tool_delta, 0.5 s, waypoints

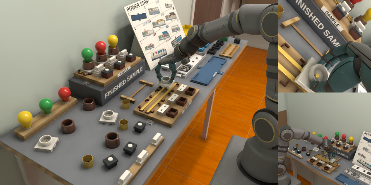R 104 512 888, 1 100 -1, -86 1 51, 30, tips 13 18 104, 21 60 105, 6 60 105. Base. Camera 578, 0 54 84, 100 0 0

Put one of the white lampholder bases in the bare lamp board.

R475494507500500501485t503521494i498490497m499490497 B500500500
